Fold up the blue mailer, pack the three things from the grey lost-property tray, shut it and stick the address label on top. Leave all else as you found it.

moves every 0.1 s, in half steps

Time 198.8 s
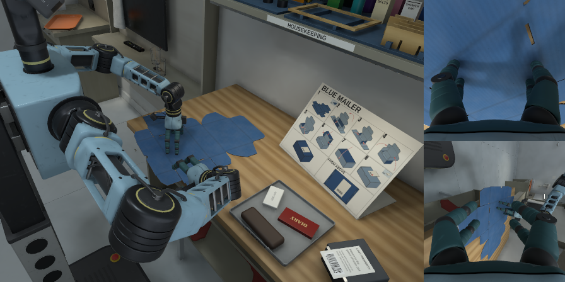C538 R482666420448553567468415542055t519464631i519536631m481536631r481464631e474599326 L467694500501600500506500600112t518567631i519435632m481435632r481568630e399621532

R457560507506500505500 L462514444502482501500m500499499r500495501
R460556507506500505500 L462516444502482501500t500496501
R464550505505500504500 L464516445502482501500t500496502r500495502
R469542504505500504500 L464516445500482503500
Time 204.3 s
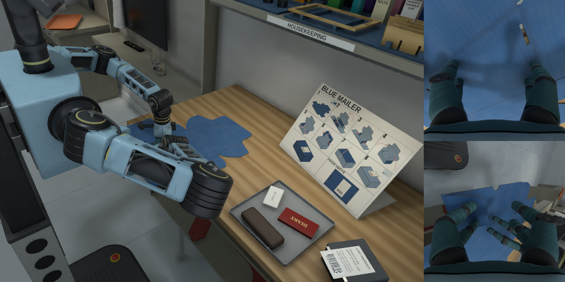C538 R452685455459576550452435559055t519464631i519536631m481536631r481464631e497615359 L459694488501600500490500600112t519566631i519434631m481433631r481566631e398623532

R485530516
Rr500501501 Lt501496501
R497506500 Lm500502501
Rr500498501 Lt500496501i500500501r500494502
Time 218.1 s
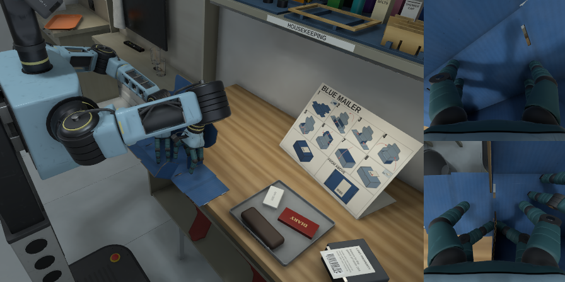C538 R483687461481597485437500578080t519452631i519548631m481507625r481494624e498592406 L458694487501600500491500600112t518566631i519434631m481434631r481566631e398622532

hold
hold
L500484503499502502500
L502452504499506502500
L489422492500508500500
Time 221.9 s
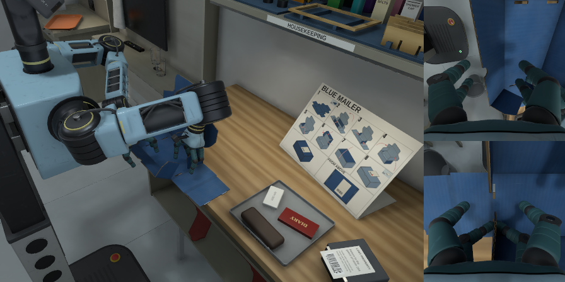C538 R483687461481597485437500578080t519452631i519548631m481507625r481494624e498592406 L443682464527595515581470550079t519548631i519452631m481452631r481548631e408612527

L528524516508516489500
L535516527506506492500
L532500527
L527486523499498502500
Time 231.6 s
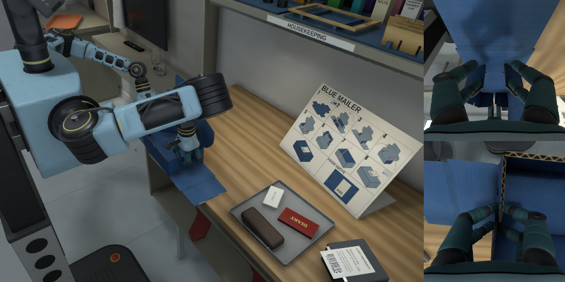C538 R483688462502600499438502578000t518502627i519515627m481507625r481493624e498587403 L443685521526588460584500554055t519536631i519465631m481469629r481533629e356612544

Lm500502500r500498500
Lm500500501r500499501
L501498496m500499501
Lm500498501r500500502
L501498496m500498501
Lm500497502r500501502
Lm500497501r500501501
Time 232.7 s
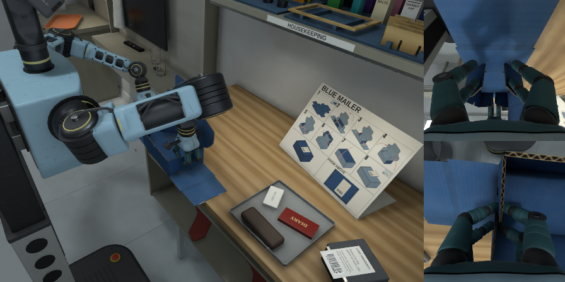C538 R483688462502600499438502578000t518502627i519515627m481507625r481493624e498587403 L443685521526588460584500554055t519536631i519465631m481464632r481535632e356612544

L516498462m500499500
L522500454
L526500452
L529500449m500501499
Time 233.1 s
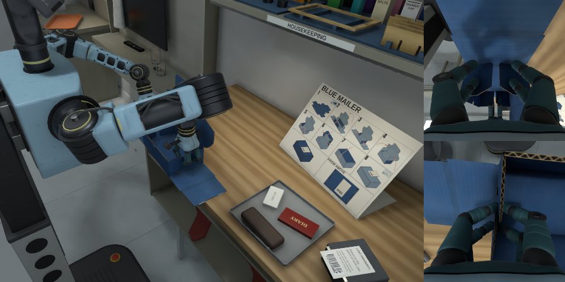C538 R483688462502600499438502578000t518502627i519515627m481507625r481493624e498587403 L446685514526588460584500554055t519536631i519464631m481463632r481536631e360613544

L532498449
L536498447
L537498445
L536500447
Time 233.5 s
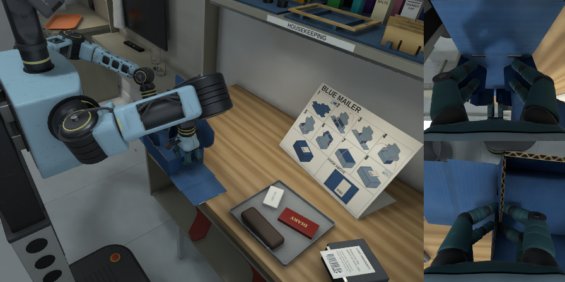C538 R483688462502600499438502578000t518502627i519515627m481507625r481493624e498587403 L452685506526588460584500554055t519536631i519464631m481465631r481536631e367614544

L530500457r500501499
L518500473
hold
Lr500501500
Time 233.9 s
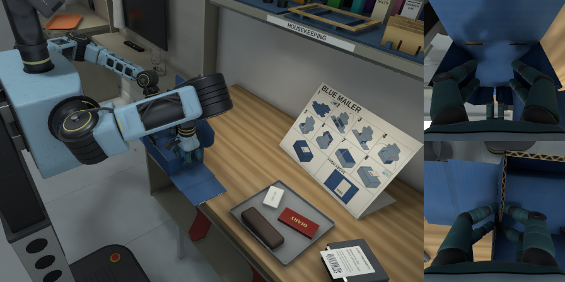C538 R483688462502600499438502578000t518502627i519515627m481507625r481493624e498587403 L456685501526588460584500554055t519536631i519464631m481465631r481536631e371615543

Lm500499501
hold
Lt500506500i500494500m500492501r500507500
Lt500518500i500482500m500478499r500521500
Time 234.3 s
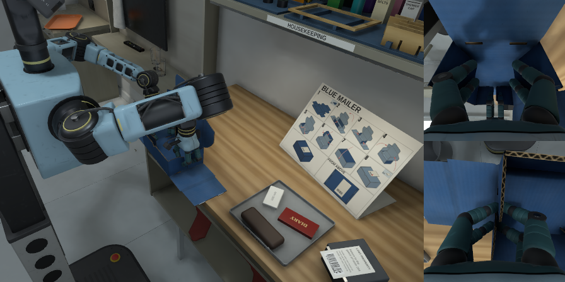C538 R483688462502600499438502578000t518502627i519515627m481507625r481493624e498587403 L456685500526588460584500554060t519539631i519462631m481462632r481538631e371615543

Lm500476499r500525499
Lm500477498r500523498
Lm500484497r500517497
hold
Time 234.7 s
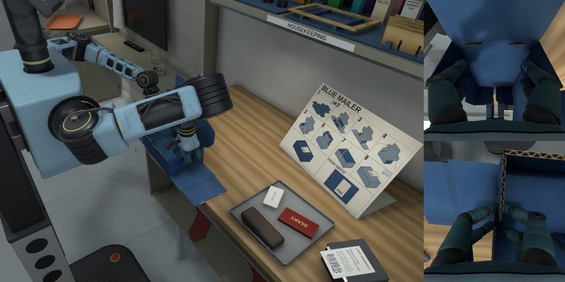C538 R483688462502600499438502578000t518502627i519515627m481507625r481493624e498587403 L456685500526588460584500554090t519553631i519447631m481444632r481557631e371615543

Lm500491497r500509498
L498498496500498500500r500508498
R498510496498498499500e504516498 L496498495m500492497r500507498
R498510496498496499500e506522495 L494498495500496500500e499492502
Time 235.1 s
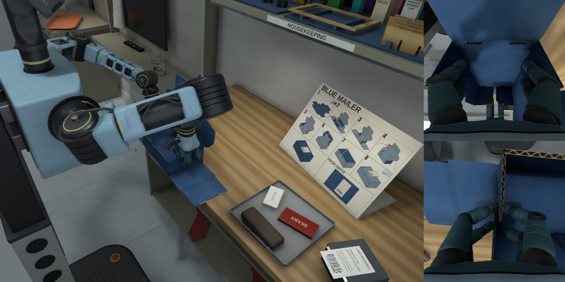C538 R483688462502600499437502578000t518502627i519515627m481507625r481493624e498587403 L456685500526588461584500555090t519553631i519447631m481444631r481557631e371615544

R498510496500494500500e506524495 L493498492500494500500m500492497r500506498
R499510494500494500500e504516498 L490498490500492500500r500505498
R498510493500492500500e502510501 L490500490500492500500m500493498r500505498
Re500508503 L490500490r500505498
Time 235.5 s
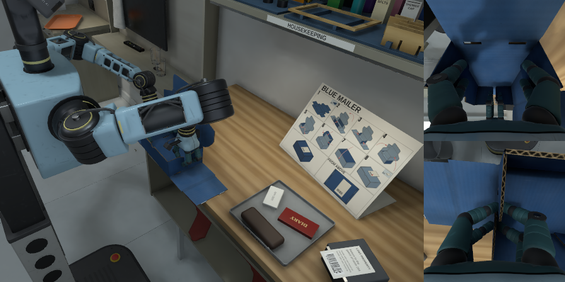C538 R483688462502600499434502575000t518502627i519515627m481507625r481493624e499589402 L454685499528588462581499559090t519553631i519447631m481444631r481556631e370614544

R499510494498494499500 L490500490499494502500m500494498r500504498
R499510494500492497500 L490498490499494502500m500495498
L490498490500492500500
R498510496500494500500 L492500491m500495499r500503499
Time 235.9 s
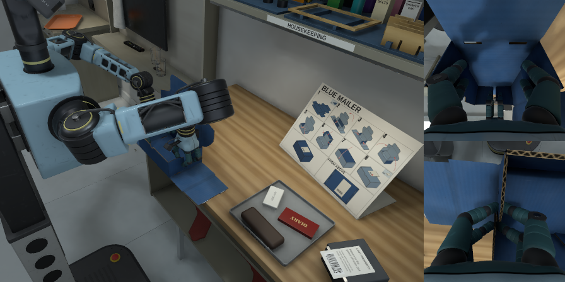C538 R483688462503600499432502573000t518502627i519515627m481507625r481493624e499589402 L453685498529588462579500561091t519553631i519447631m481444630r481556630e368614544

R498510496500496500500e504518498 L493500492500496500500m500496499r500502500
hold
L496498499r500502500
L479498524m500497500r500501500
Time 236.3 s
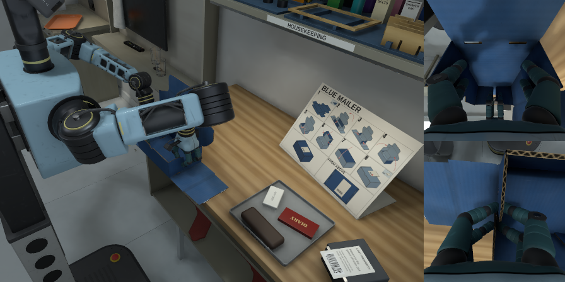C538 R483688462502600499431502572000t518502627i519515627m481507625r481493624e500591401 L452685498530588463578500563091t519553631i519447631m481444630r481556630e367614544

L460498553500504500500
L439496577497504498500m500499500r500500501
L426490584492504494500
L413486582486500492500m500501500r500499500
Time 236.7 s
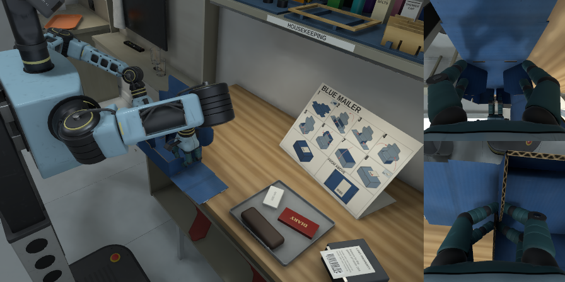C538 R483688462502600499431502572000t518502627i519515627m481507625r481493624e500591401 L443684509530587461579500561091t519553631i519447631m481443630r481556631e355612544

L406484574479494491500m500503501
L414488553469476504500r500498500
L430492532457458520500
L442496514450444533500m500502500
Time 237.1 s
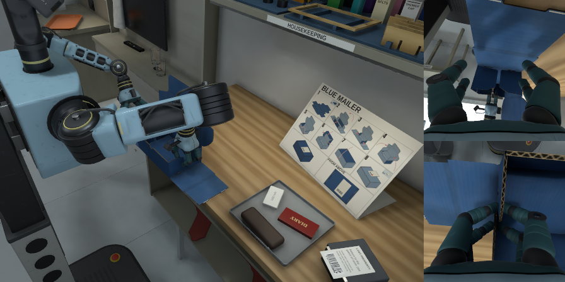C538 R483688462503600499431502572000t518502627i519515627m481507625r481493624e500591401 L427682520535578449568516572091t519553631i519447631m481445631r481554631e339609540

L442500504447438537500m500501500
L440500497445438539500
L438502496445438539500
L439500494445438539500
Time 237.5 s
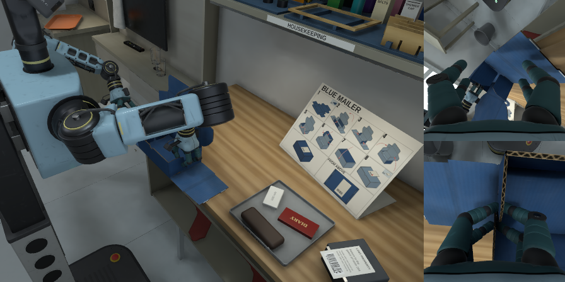C538 R483688462502600499431502572000t518502627i519515627m481507625r481493624e500591401 L417682519540568439530553579091t519554631i519447631m481446631r481554631e331607537

L439502494445438539500
L438502493445438539500
L438502493445438539500
L438500493447438537500
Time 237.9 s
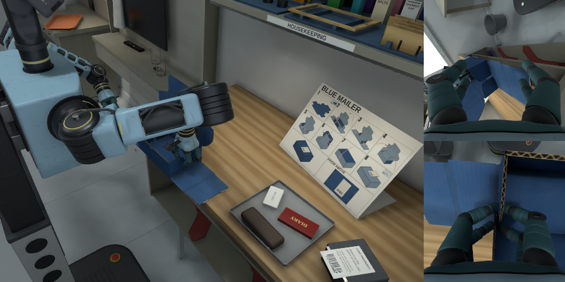C538 R483688462502600499431502572000t518502627i519515627m481507625r481493624e500591401 L406682519549558435487579560091t519554631i519447631m481446631r481554631e323604533

L438502493447438537500
L438502493447438537500e460480467
L442502494448442536500e461482468
L459500494463460525500
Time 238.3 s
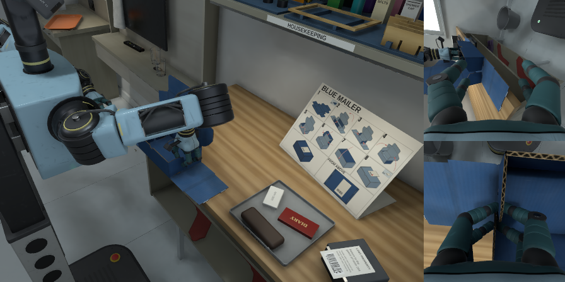C538 R483688462502600499431502572000t518502627i519515627m481507625r481493624e500591401 L396682518561550438453585523091t519554631i519447631m481446631r481554631e316600527

hold
hold
hold
hold
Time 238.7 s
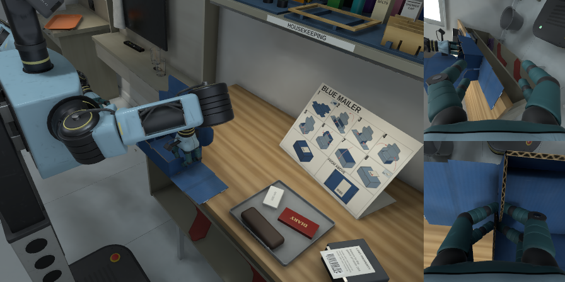C538 R483688462502600499431502572000t518502627i519515627m481507625r481493624e500591401 L394682518562549439450585516091t519554631i519447631m481446631r481554631e315599526

L502540494496496492500t500489500i500511500m500512500r500488500
L503584490489492484500
R501510496 L504616488483490479500t500499500i500502500m500501500r500499500
L504624491484490478500t500492500i500515500m500514500r500486500
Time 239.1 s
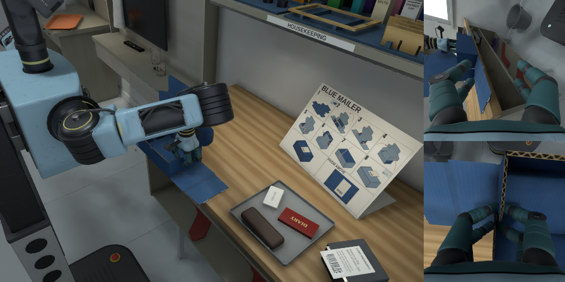C538 R483688462502600499431502572000t518502627i519515627m481507625r481493624e500591401 L395696517569538438457590507076t519546632i519454631m481454631r481546631e322606532

L509620494484490478500t500497500i500503500m500503500r500497500
L518606499487490480500t500487499i500518499m500519499r500481499
L538572513490492483500t500500499i500499500m500500499r500499500
L551534526492494487500t500502500i500496500m500497500r500503500
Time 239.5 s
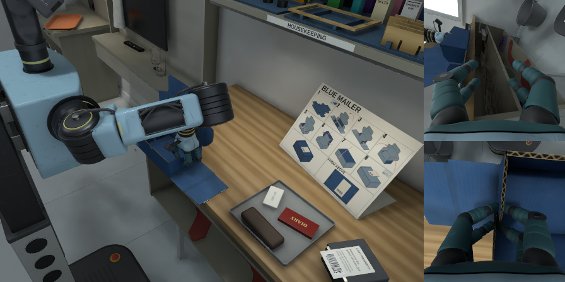C538 R483688462503600499431502572000t518502627i519515627m481507625r481493624e500591401 L399712518575524438469595498058t519538631i519465631m481465631r481535631e340624537

L549492525496496492500
L536460515t500502500m500495500
L523438503501500498500
L518424493502502497500
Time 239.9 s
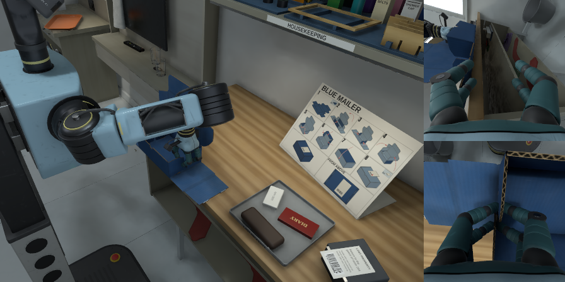C538 R483688462503600499431502572000t518502627i519515627m481507625r481493624e500591401 L405706521576521439471596496067t519542631i519458631m481459631r481541631e341624538

L519418485506508495500
L525414481510514493500
L533414477517526488500
L539416475523536483500m500499500
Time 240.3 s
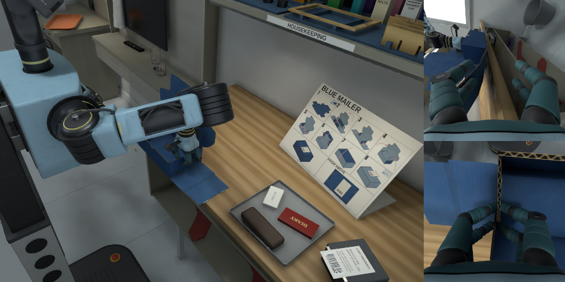C538 R483688462503600499431502572000t518502627i519515627m481507625r481493624e500591401 L410691517571522433476597506068t519542631i519458631m481459631r481542631e334615538

L544428478523544483500
L548442483522548484500m500498500
L557456491517546488500e557502524
L566464495512540491500e569504525
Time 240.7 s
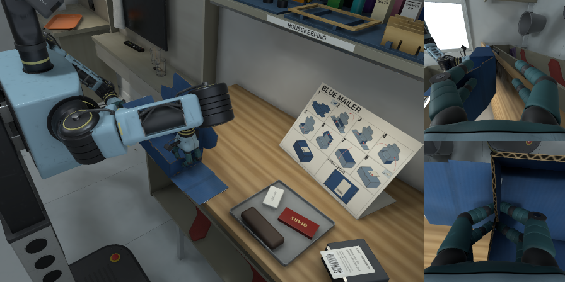C538 R483688462502600499431502572000t518502627i519515627m481507625r481493625e500591401 L418682515553525419489597523068t519542631i519458631m481459631r481542631e338613540

L580468498505528496500m500497500e577506524
L587472498e569504518
L587472491499496504500
L580474483498482509500
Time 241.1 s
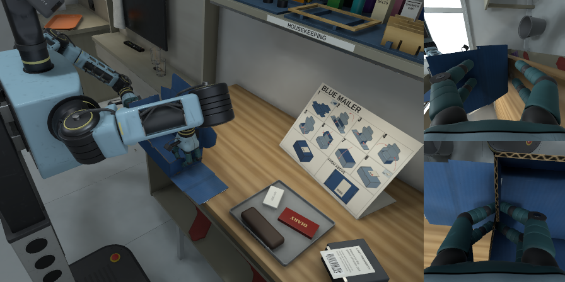C538 R483688462502600499431502572000t518502627i519515627m481507625r481493625e500591401 L432677514547526416490596525068t519542631i519458631m481458631r481542631e350613543

L568474474500470510500
L553480470501464508500m500498500
L533486477502472504500
L515492486
